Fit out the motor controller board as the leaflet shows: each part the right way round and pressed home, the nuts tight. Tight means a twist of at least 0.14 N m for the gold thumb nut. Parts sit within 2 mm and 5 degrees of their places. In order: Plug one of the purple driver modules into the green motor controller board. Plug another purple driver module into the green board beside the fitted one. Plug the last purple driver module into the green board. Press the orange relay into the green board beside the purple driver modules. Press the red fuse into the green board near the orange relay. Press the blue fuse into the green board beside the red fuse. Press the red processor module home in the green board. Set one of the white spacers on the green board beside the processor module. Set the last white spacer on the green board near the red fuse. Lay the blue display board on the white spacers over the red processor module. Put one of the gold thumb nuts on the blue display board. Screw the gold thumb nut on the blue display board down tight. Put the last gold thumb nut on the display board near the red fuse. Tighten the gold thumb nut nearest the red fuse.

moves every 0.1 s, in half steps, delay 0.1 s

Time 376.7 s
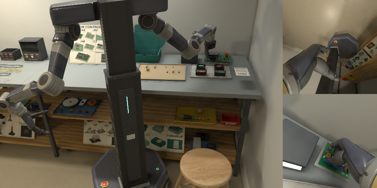C531 R607678677499600502532498595002t507534625i525558626m507544569r490542562l478541556e560636586 L353707525577538552507415552096t515512623i521394624m504394625r487393622l472396602e386635496

Ri495491496
Rt510512496i496490496
Ri497489496
Rt502500500i498501500
Rt500497500i499503500
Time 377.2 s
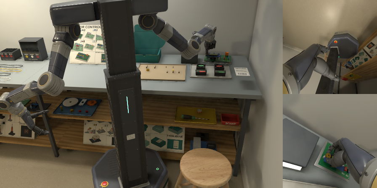C531 R607678677500600502532498595006t512532625i519561626m507544569r490542562l478541556e560636586 L353707525577538552507415552096t515512623i521394624m504394625r487393622l472396602e386635496

Rt499496500i500505500
Rt497497499i502503499
Rt493500500i506501500
Rt490503500i509497500
Rt490506500i510494500
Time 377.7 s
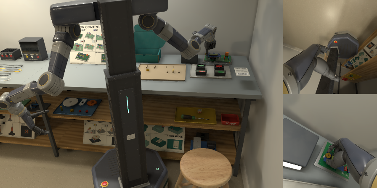C531 R607678677500600502533498595012t510528624i520566625m507544569r490542562l478541556e560636586 L353707525577538552507415552096t515512623i521394624m504394625r487393622l472396602e386635496

Rt495507500i506493500
Rt502509499i500491499
Rt507514498i494488497
Rt509515497i493488496
Rt509509498i495492497
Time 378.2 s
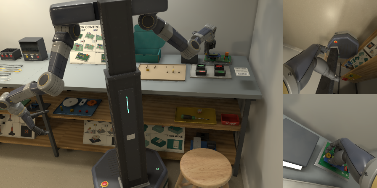C531 R607678677499600502533498595001t505535625i528557625m507544569r490542562l478541556e559636586 L353707525577538552507415552096t515512623i521394624m504394625r487393622l472396602e386635496

hold
hold
hold
Ri496492497
Rt508510498
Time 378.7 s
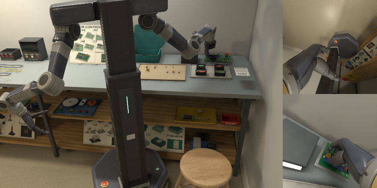C531 R607678677499600502532498595002t506534625i526557626m507544569r490542562l478541556e560636586 L353707525577538552507415552096t515512623i521394624m504394625r487393622l472396602e386635496

hold
Ri497492497
hold
Rt498500499i501502500
Rt496498499i503504500
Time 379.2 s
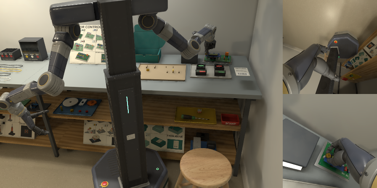C531 R607678677499600502532498595004t508533625i524559626m507544569r490542562l478541556e560636586 L353707525577538552507415552096t515512623i521394624m504394625r487393622l472396602e386635496

Rt495498499
Rt496499500i503502500
Rt496501500i503499500
Rt495503500i503498500
Rt497504499i502497499
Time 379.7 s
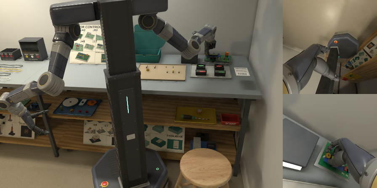C531 R607678677499600502533498595008t503531625i528562626m507544569r490542562l478541556e560636586 L353707525577538552507415552096t515512623i521394624m504394625r487393622l472396602e386635496

Rt500507499i499495499
Rt505511498i495491498
Rt508514498i493488497
Rt510510499i495491498
Rt508509499
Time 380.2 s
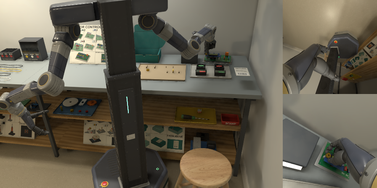C531 R607678677499600502533498595001t505535625i527557625m507544569r490542562l478541556e560636586 L353707525577538552507415552096t515512623i521394624m504394625r487393622l472396602e386635496

hold
hold
Rt507509498
hold
Ri496491497
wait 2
Rt505512497i497490496
Rt501507499i500495498
Rt495501499i503501499
Rt495498499i504503499
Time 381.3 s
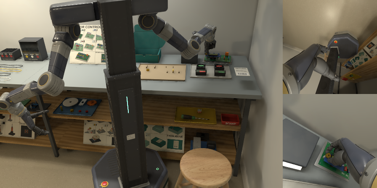C531 R607678677499600502532498595001t505535625i527558626m507544569r490542562l478541556e560636586 L353707525577538552507415552096t515512623i521394624m504394625r487393622l472396602e386635496

Rt498496499i500505500
Rt503494499i494507500
Rt509494500i489507501
Rt511495500i489505500
Rt500501500i501499500m500500501
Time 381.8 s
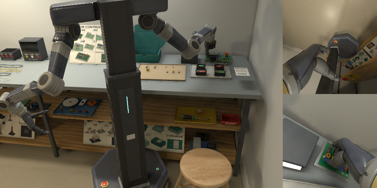C531 R607678677500600502533498595012t510529624i521566626m507544569r490542562l478541556e560636586 L353707525577538552507415552096t515512623i521394624m504394625r487393622l472396602e386635496

Rt502499500i497500500m499499505r500500502l500500501
Rt502499500i497500500l500500502
Rt504496500i495503500
R500496500t502495500i497504499m500500502r499500502
R500490500
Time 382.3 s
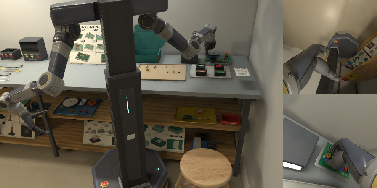C531 R607678677500600502533498595015t514526624i516568626m506543574r490542563l478541558e560636586 L353707525577538552507415552096t515512623i521394624m504394625r487393622l472396602e386635496

R498486500i499502500r500499501l501499501
R498484498r500499501
hold
R500496500r500499501l500499501
hold
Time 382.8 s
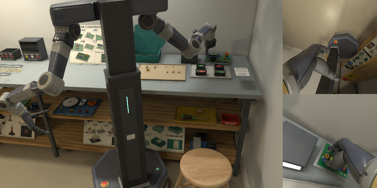C531 R607675677500600502533498595019t515523624i515571626m506543575r490541566l479539559e560635586 L353707525577538552507415552096t515512623i521394624m504394625r487393622l472396602e386635496

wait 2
Rt500497501i500504501m500500503
Rt500487502i502515502m499500518
Rt500475501i505525501m498519540
Rt501470498i505528498m498550546
Rt501477497i506519497m500560531
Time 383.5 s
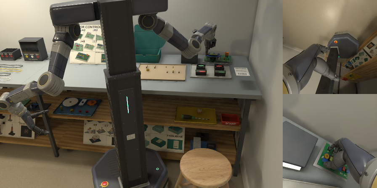C531 R607675677500600502533498595039t514511626i517585628m505544595r490540566l478539560e560635586 L353707525577538552507415552096t515512623i521394624m504394625r487393622l472396602e386635496

Ri505511497m502538511
Rm502521500
hold
hold
R498498498500494500500t500509501i500495500m500494499
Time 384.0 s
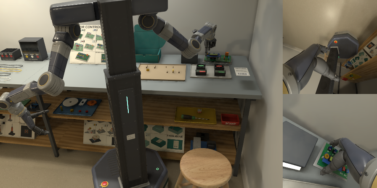C531 R607675677500600502533498595096t515488623i524604625m506604626r490540566l478539560e560635586 L353707525577538552507415552096t515512623i521394624m504394625r487393622l472396602e386635496

R496498501498486498500t500516502i500488501m500489500
R498498500498484498500t499515501m500488500
R498500500498484500500t499512500m500487500
R500500500500484500500t500510500i500494499m500488500
R500500500500486500500t500512500i500491499m500488500
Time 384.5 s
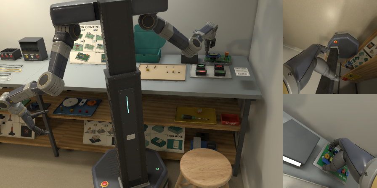C531 R607675677500600500522500598073t515505625i524592626m506592625r490540566l478539560e562633587 L353707525577538552507415552096t515512623i521394624m504394625r487393622l472396602e386635496

R498500498500486500500t500512500i500490500m500488500
R500500498500484500500t500510500i500489500m500488500
R500500500500484500500t500509500i500488500m500489500
R500502500500486500500t500502500i500488500m500495500
R500506500500486500500t500503500i500494500m500496500
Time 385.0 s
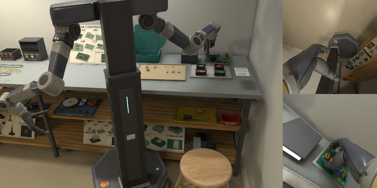C531 R607676677500600500507500600040t515520625i524577626m506573625r490540566l478539560e563631589 L353707525577538552507415552096t515512623i521394624m504394625r487393622l472396602e386635496

R500508498500484500500i500499500m500499500
R498508498500484500500t500506499i500499499m500496499r500500499l501500499
R500506500500486500500t500502500i500498500m500499500r500499500l501500500
R500504500500492500500r500500501
R498504500t500499500r500500501
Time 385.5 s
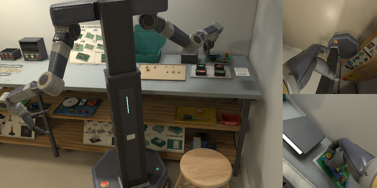C531 R607678677500600500493500600029t515525624i524570625m506568625r490540566l479539559e564629592 L353707525577538552507415552096t515512623i521394624m504394625r487393622l472396602e386635496

R500502498
R500500498
hold
hold
Rt500505500i500494500m500495500
R500498498
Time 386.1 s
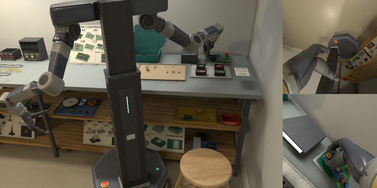C531 R607679677500600500492500600029t515525624i524569626m506569625r490540566l479539560e564629592 L353707525577538552507415552096t515512623i521394624m504394625r487393622l472396602e386635496

Ri500494500m500495500
Rt500504500i500494500m500495500
Rt500504500i500494500m500495500
Rt500504500i500499499m500495500
Rt500505499i499495499m500497499r500500499
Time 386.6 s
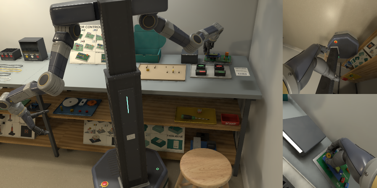C531 R607678677500600500492500600016t515531625i524561626m506561626r490540566l479539560e564629592 L353707525577538552507415552096t515512623i521394624m504394625r487393622l472396602e386635496

Rt502518494i498489496m500492496r500500497l500501498
Rt503524491i497485495m500489494l501500497
Rr500500497
Rt503523491i497486495m499488495r500500497l501500497
Rt503526490i497484494m499486494r500500497
R500498498500504500500t504529488i497482493m499485493r500500497l500500498
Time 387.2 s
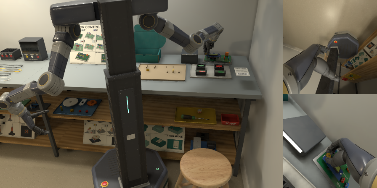C531 R607678677500600500492500600012t515533624i524560626m506561625r490540563l479539556e564629592 L353707525577538552507415552096t515512623i521394624m504394625r487393622l472396602e386635496

R500498500500510500500t504531485i497481492m500484492r500500497l500500498
R500498500500516500500t504529488i497483494m500485493l500500498e490516492
R500498500500522500500t503522492i496488496m500488495r500501497l500501498
R498498500500526500500l500501498
R500500498500528500500t504523491
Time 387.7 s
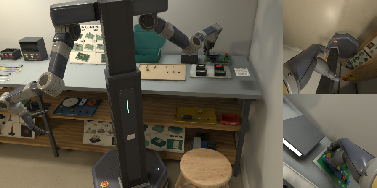C531 R607678677499600500503500600011t514533624i526557626m506560625r490540559l479540553e562632590 L353707525577538552507415552096t515512623i521394624m504394625r487393622l472396602e386635496

R500500500500526500500r500501499l500501499
R500500500500522500500
R500500500500514500500
Ri497487495m500488494r499501499l500501499
Rt504524490m500487493
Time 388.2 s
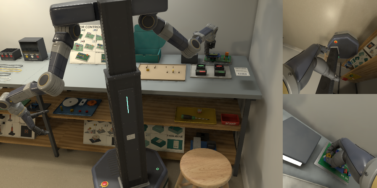C531 R607678677499600501524500597012t514533624i524559626m505560626r490541557l478541551e560635587 L353707525577538552507415552096t515512623i521394624m504394625r487393622l472396602e386635496

Rt505527489i497485494m500486493r499501499
Rt505530486i497483493m500484492r500501500
Rt505532485
Rt505532485i495483493r500501500
Rt504525490i495487495m499487494r500501499
Rt502513496i498493497m499493497
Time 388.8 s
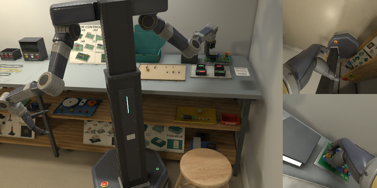C531 R607678677499600501525500597011t515534624i526558626m507560625r490543556l478542551e560635587 L353707525577538552507415552096t515512623i521394624m504394625r487393622l472396602e386635496

Rt500501500i502499500m500499500r500499500
Rt500499500i501501500m501501500
Rt500498500i500502500m501503500
Rt500497499i500504499m500504499
Rt500493499i501510499m500508499r500499502l500499501
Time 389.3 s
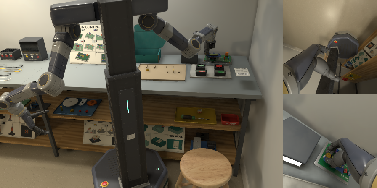C531 R607678677499600500525500597015t515531624i526560626m507562626r490542556l478542550e560635587 L353707525577538552507415552096t515512623i521394624m504394625r487393622l472396602e386635496

Rt500493500i499511500m500508500r500499504l500499503
R500498498t500496500i498506500m500504500l501498506
Rr500499506l500499504
Rm500498500
R500500500500494500500i499499500r500499504l500500502
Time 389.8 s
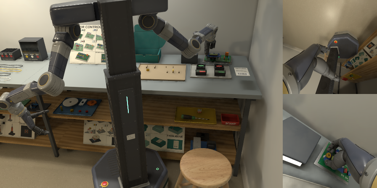C531 R607678676499600500525500597031t515524624i525570625m506570625r490541561l478540555e560635587 L353707525577538552507415552096t515512623i521394624m504394625r487393622l472396602e386635496

R500500500500482500500r500500502
R502498500500474500500r500500502
R502498500500472500500r500500502l501500502
R500500500502472500500
R498500500500470500500
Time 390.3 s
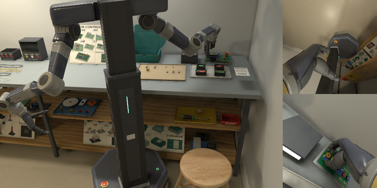C531 R607679676499600500508500600029t515524624i524569625m507568625r490540565l478540558e562632589 L353707525577538552507415552096t515512623i521394624m504394625r487393622l472396602e386635496

R500498500500478500500l500499501
R500498500500490500500
hold
hold
hold
hold
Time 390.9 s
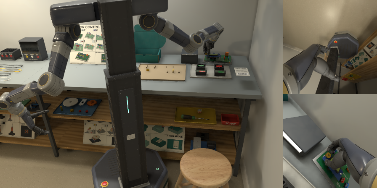C531 R607679676499600500492500600029t515524624i524569625m507568625r490540566l478539559e564629593 L353707525577538552507415552096t515512623i521394624m504394625r487393622l472396602e386635496

R500500498
hold
R500500498
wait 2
R498500500t500503500i500495500m500496500
R496500501
Ri500495500m500496500
Rt500503500i500495500m500496500
Ri500495500m500496500
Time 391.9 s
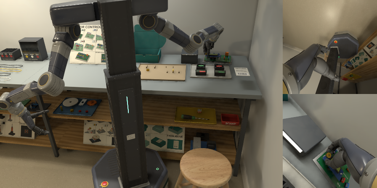C531 R607679677499600500492500600023t515527624i524564625m507565625r490540566l478539559e564630592 L353707525577538552507415552096t515512623i521394624m504394625r487393622l472396602e386635496

Rt500503501i500495500m500500501
R500500498t500503501i500499500m500501500
Rt500504501
Rt500506500
Rt500507500
